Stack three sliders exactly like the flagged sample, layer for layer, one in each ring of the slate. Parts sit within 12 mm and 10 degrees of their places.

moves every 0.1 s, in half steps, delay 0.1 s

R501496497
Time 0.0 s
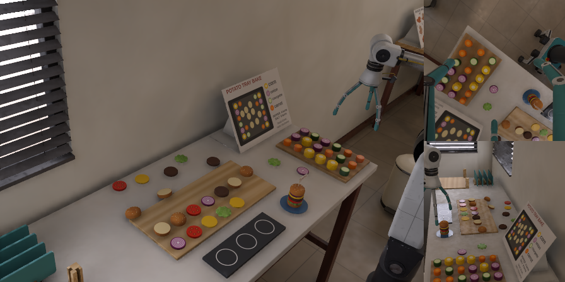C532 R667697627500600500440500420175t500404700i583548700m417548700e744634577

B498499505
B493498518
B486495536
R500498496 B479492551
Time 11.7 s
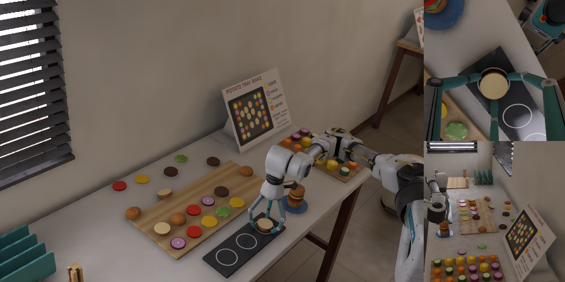C532 R573768540500600500471500404062t500462699i532518699m468519699e641713599

hold
hold
R503470501
R505440509
R509412536e522436520
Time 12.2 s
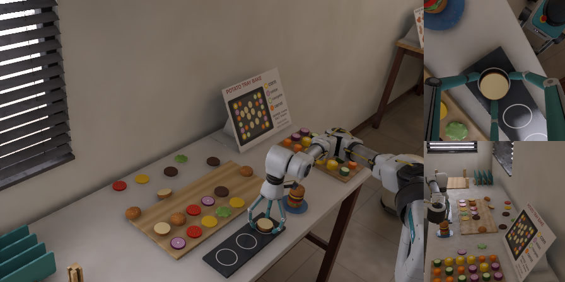C532 R573768541500600500471500404067t500460699i535520699m465520699e641712599

R516404566e547424530
R525418600
R531442621
R532466636
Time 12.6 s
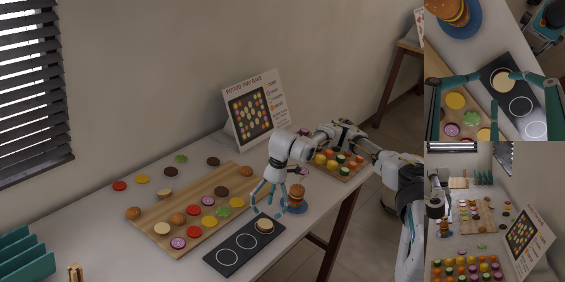C532 R575754549500600500471500404067t500460699i535520699m465520699e646703603

R533484643
R535498646
R535506646
R535512646
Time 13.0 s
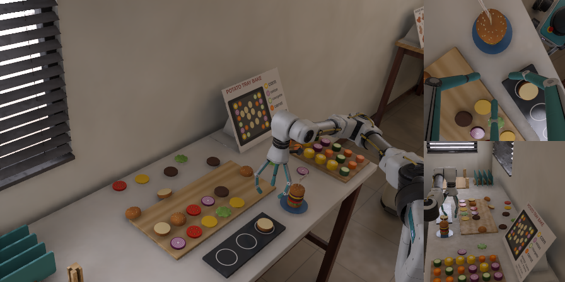C532 R580751571500600499471499404067t500460699i535520699m465520699e662699607

R534516644
R534520644
R534520644
R534522644
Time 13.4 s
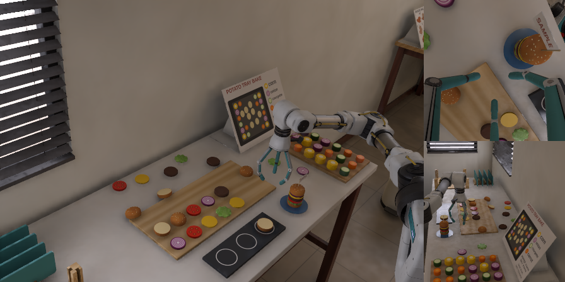C532 R585753594500600499471499404067t500460699i535520699m465520699e675697608

R536522644
R536524644
R536524644
R534524640e509496500
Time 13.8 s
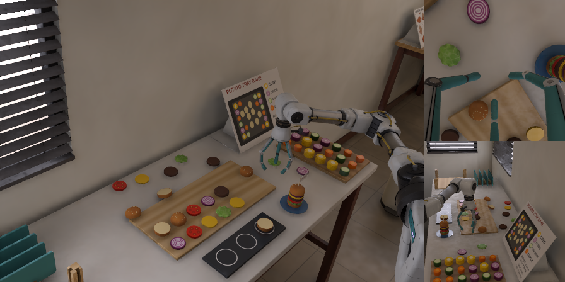C532 R590757618500600499471499404067t500460699i535520699m465520699e682696608

R532524632
R527524612
R521522588
R515516555
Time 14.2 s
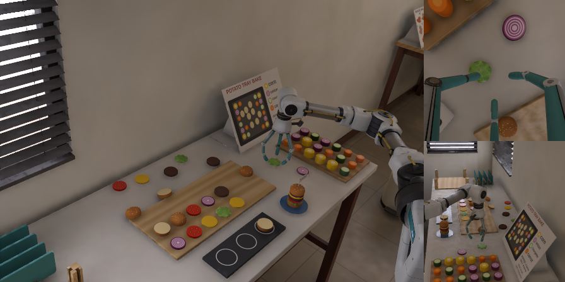C532 R595762639500600499471499404067t500460699i535520699m465520699e682695608

R509508527
hold
hold
hold
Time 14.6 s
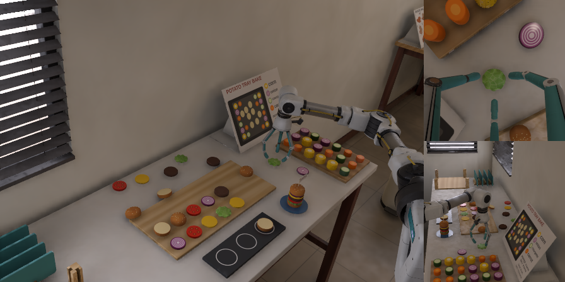C532 R597764646500600500471500404067t500460699i535520699m465520699e682696608

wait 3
R500496496
hold
hold
R498512496
R499528498
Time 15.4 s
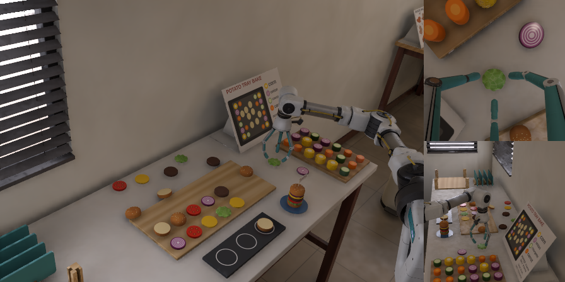C532 R597764646500600500471500404067t500460699i535520699m465520699e682696608

R501538497
R501536497
R501526497
R503518496
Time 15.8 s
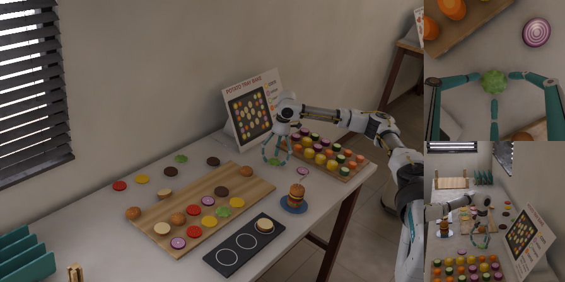C532 R597770646500600500471500404067t500460699i535520699m465520699e681697608

hold
hold
hold
Rt500502500i498499500m502499500
R502498499t500508500i493496500m507496500
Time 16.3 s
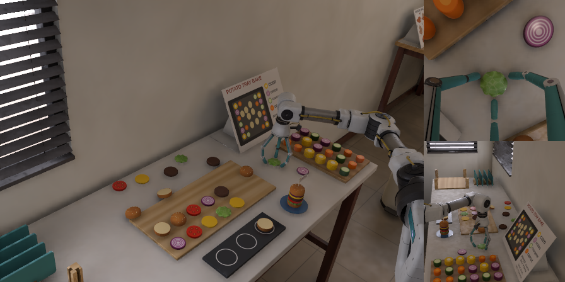C532 R597772646500600500471500404067t500460699i535520699m465520699e681697607

Rt500511500i490494500m510494500
Rt500500501i496498500m504497500
Rt500502500i497498500m503498500
R501498497m503498499
R501492497t500504499i495498499m505498499
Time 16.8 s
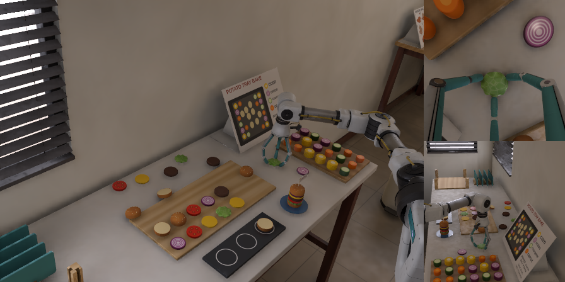C532 R597771646500600500471500404054t500467699i530517699m470517699e681697607

R501482497m505497499
R501464497
R503450496i496497499
R503456496
hold
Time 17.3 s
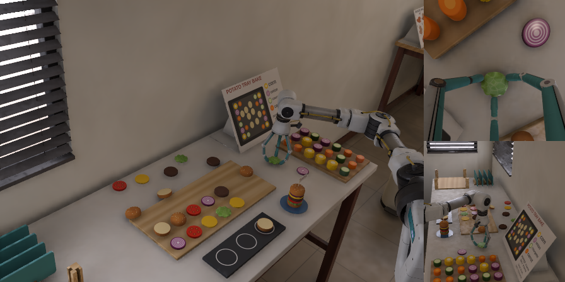C532 R597768646500600500471500404053t500468699i529517699m471517699e681697608

hold
R501494497
hold
hold
R495488473
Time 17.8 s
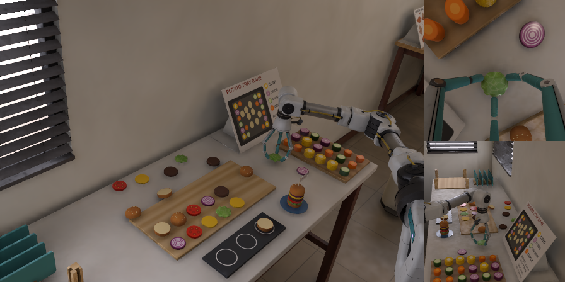C532 R597765646500600500471500404053t500468699i529516699m471517699e681696608

R490480446
R481476411
R476476384i495499500m505498500
R472480368
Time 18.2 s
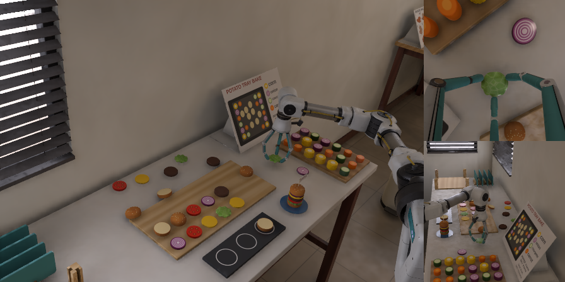C532 R595763640500600500471500404053t500468699i529516699m471517699e682696608

R472482359
R471484357
R470484356e476500501
R470484356
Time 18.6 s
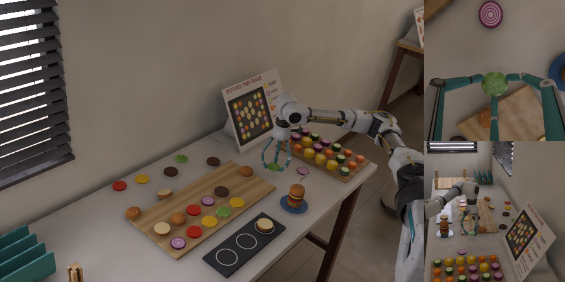C532 R591760620500600501471501404053t500468699i529517700m471517700e682696608

R470484356
R471486357
R470488356
R471488357i496497499m505498499
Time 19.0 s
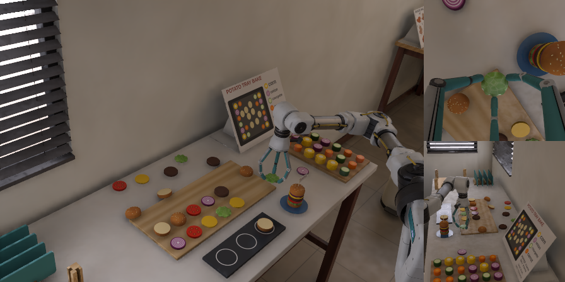C532 R586758597500600501471501404053t500468699i529517700m471517700e676697608

R470488356
R470490356
R470492356
R470496356e409518482
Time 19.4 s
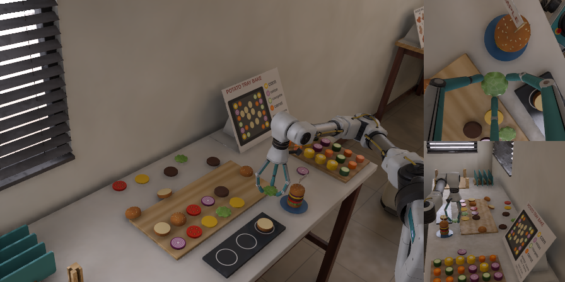C532 R580757575500600501471500404053t500468699i529517700m471517700e665700607

R469500358e404518475
R471510366e409520473
R476522380
R482532408
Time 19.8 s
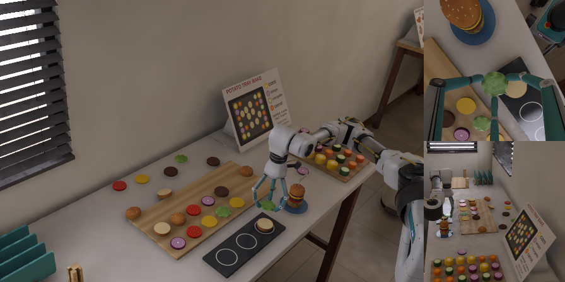C532 R575757553500600501471500404053t500468699i529516700m471517700e649703603

R488538438t500502500i496499499m504498499
R496532466t500501500i499500500m501499500
R499520485t500499500i501500500m499500500
R502510495t500499500i501500500m499501500
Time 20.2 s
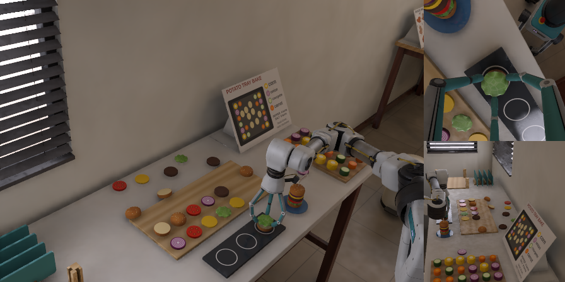C532 R573763541500600500471500404054t500468699i529517700m471517700e641707600

Rt500498500i502501500m498501500
Rt500497500i502501500m498502500
Rt500494500i504503500m496503500
Rm497502500
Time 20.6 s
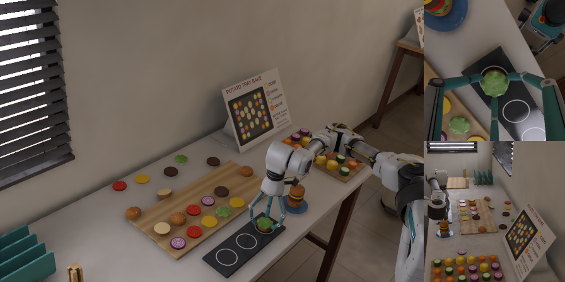C532 R573764541500600500471500404058t500465699i531518700m469518700e641708600

hold
hold
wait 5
R492478497t500499501m499500500
R475458495
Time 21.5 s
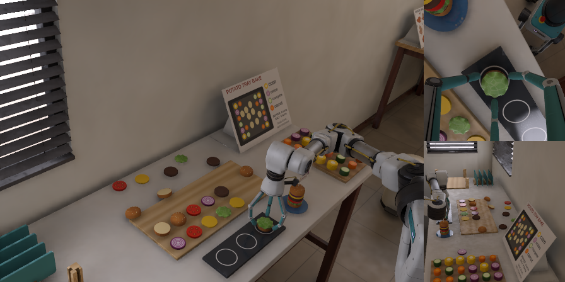C532 R573764541500600500471500404066t500461699i534520700m466520700e641708600

R442444492t500499500e451476483
R411446490e427458472
R384454488e413458462
R372464488e407466451
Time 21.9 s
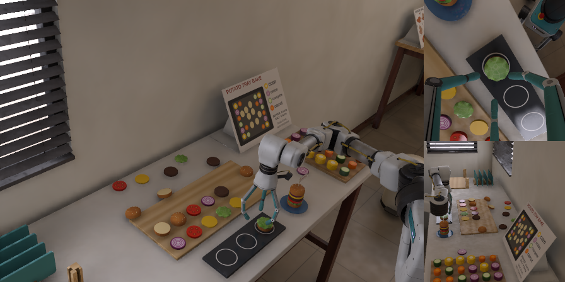C532 R563757540500600500471500404067t500459700i534520700m465520700e634705597

R367472486e405474443
R365478487e411464440
R365484487e412464435
R363484488e413464428
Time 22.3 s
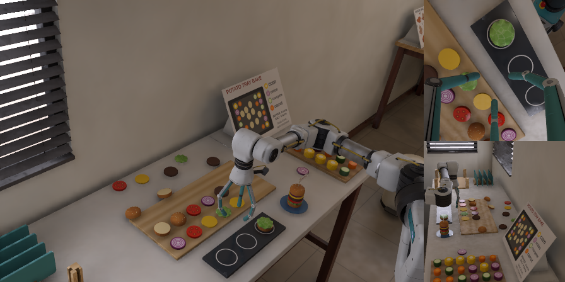C532 R542753538501600500471500404067t500459700i534520700m465520700e619699589

R363490488
R365496487
R371508486
R382518489
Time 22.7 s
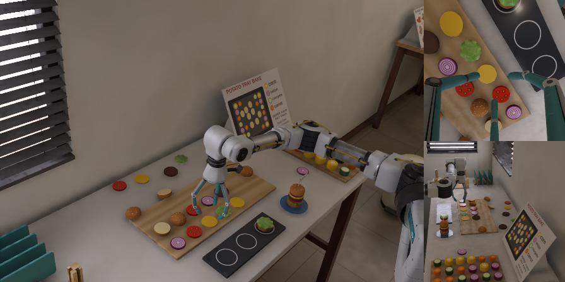C532 R520752537501600499471500404067t500459700i534520700m465520700e604694576

R410534492
R441542495
R470536495
hold
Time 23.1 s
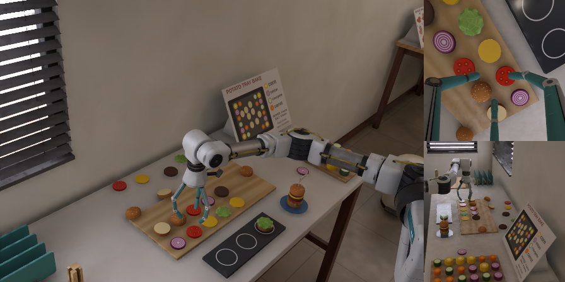C532 R506757536501600500471500404067t500459700i534520700m465520700e594695563

hold
hold
hold
R502498499 B501500500
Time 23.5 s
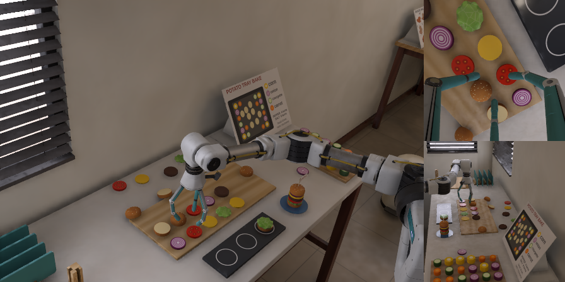C532 R505759536500600500471500404067t500459700i534520700m465520700e593696562

B506495500
B515486500
B526475500
B536466500
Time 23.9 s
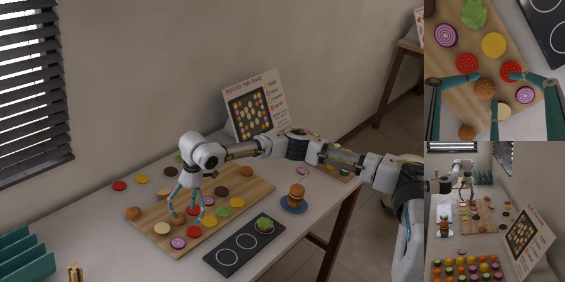C532 R502759539500600501471501404067t500459700i534520700m465520700e592696565

B542461500
B545458500
B545459500
B541463500
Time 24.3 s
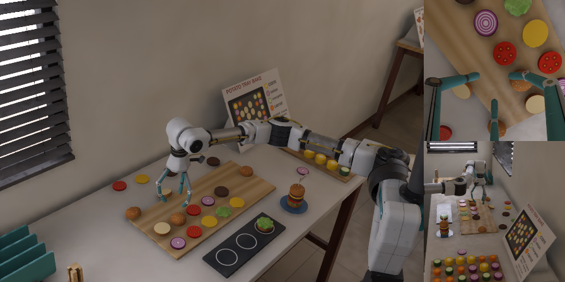C532 R490759562500600500471500404067t500459700i534520700m465520700e581696585

B534470500
B525478500
B515487500
hold
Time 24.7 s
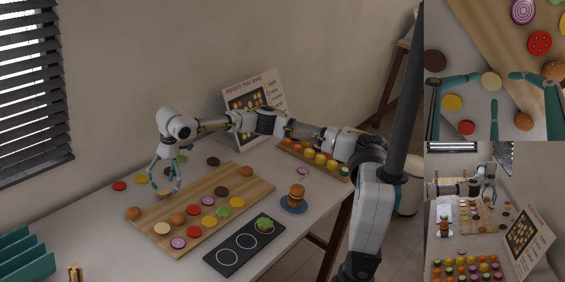C532 R481759577500600499471499404067t500459700i534520700m465520700e570696601

hold
hold
hold
hold
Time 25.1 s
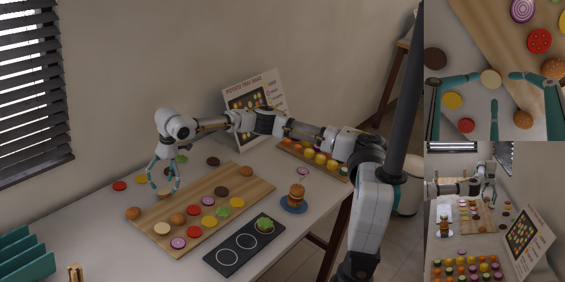C532 R480759576500600500471500404067t500459700i534520700m465520700e569696602

hold
hold
hold
hold
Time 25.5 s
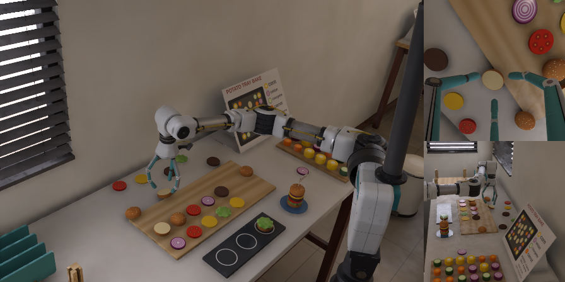C532 R481759577500600500471500404067t500459700i534520700m465520700e569696603

hold
R498502501
R495506503
R495508503
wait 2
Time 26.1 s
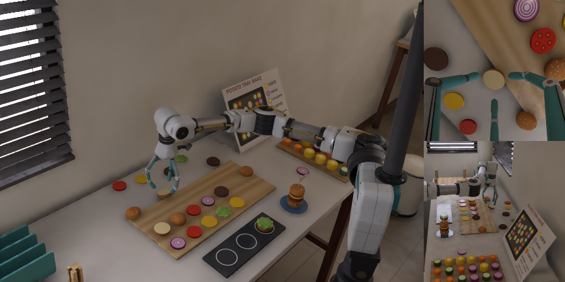C532 R480760578500600500471500404067t500459700i534520700m465520700e569696602

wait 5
R504496498
hold
hold
hold
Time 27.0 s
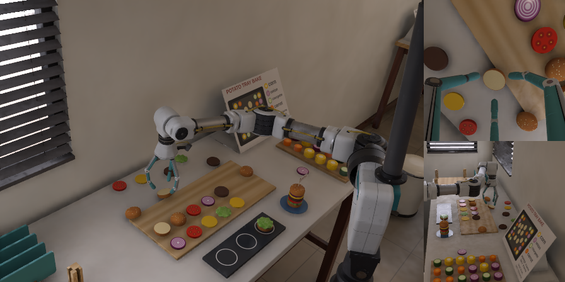C532 R480760578500600500471500404067t500459700i534520700m465520700e569696602

R498494479
R494490458
R488486434
R486486421
R487496428
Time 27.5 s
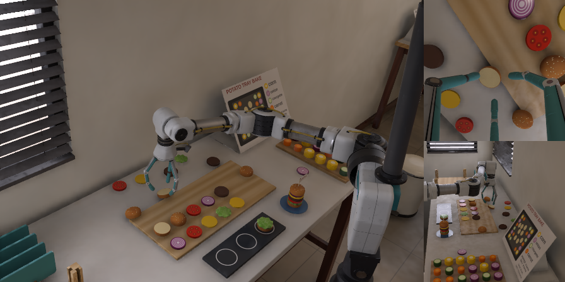C532 R479759573500600500471500404067t500459700i534520700m465520700e567696600

R489506440
R494508463
R499506480
hold
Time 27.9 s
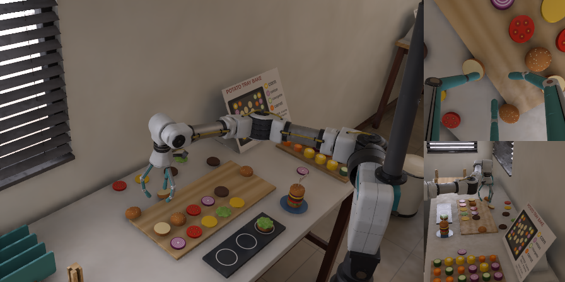C532 R477760564500600500471500404067t500459700i534520700m465520700e564696593

hold
hold
B500499500
B500490500
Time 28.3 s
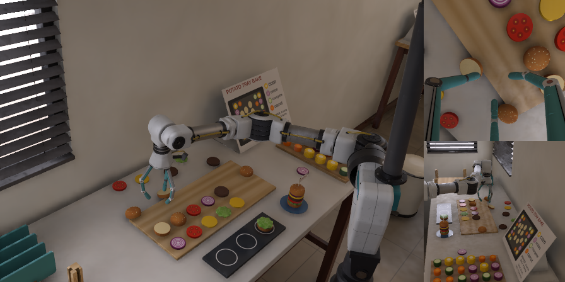C532 R477760563500600500471500404067t500459700i534520700m465520700e564697593

B500476500
B500464500
B500462500
B500473500
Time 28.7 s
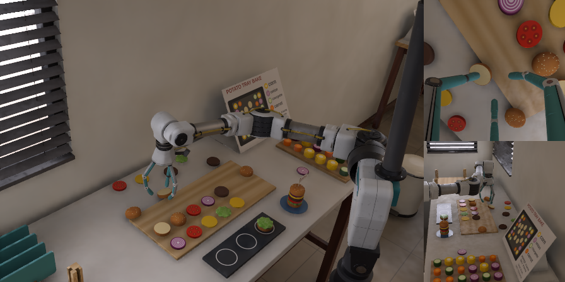C532 R479760572500600501471501404067t500459700i534520700m465520700e566697601

hold
hold
hold
hold
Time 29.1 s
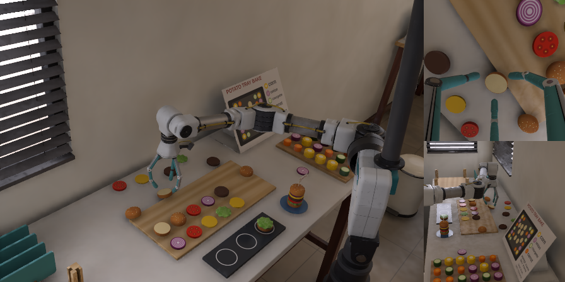C532 R481760578500600499471499404067t500459700i534520700m465520700e568697608

hold
hold
hold
hold
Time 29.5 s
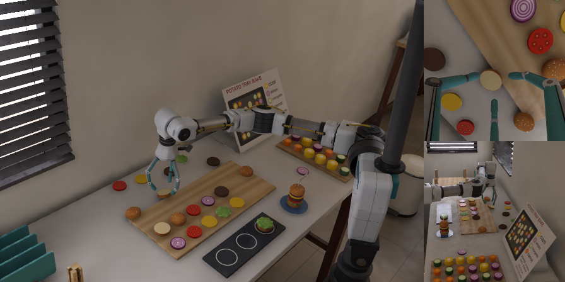C532 R481760577500600500471500404067t500459700i534520700m465520700e568697607

hold
hold
hold
hold
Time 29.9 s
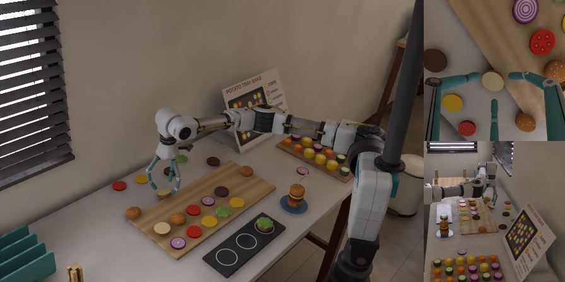C532 R481760577500600500471500404067t500459700i534520700m465520700e568697607

hold
R498498501
R495498503
hold
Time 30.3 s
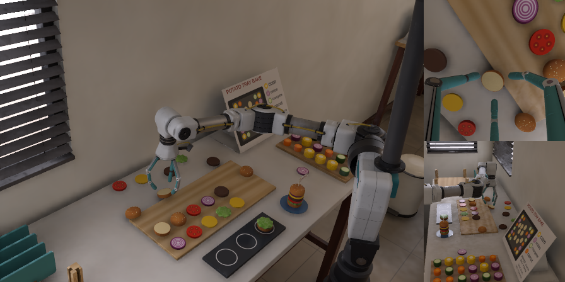C532 R481760577500600500471500404067t500459700i534520700m465520700e568697607

hold
hold
hold
R522494502
R541490506
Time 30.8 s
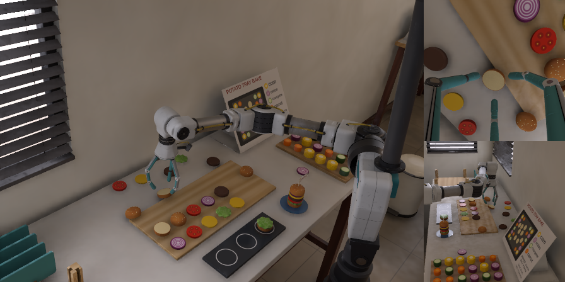C532 R480760578500600500471500404067t500459700i534520700m465520700e568697606

R565486512
R575486515
R570494513
R557504511
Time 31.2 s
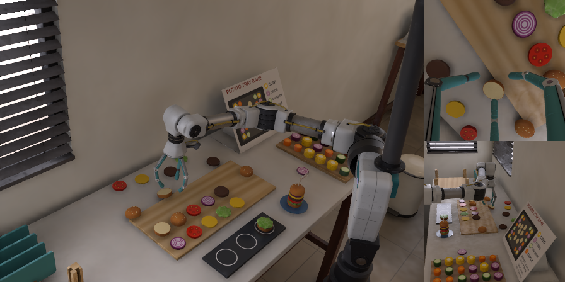C532 R489759580499600500471500404067t500459700i534520700m465520700e572698615

R537508506
hold
R508502498
hold
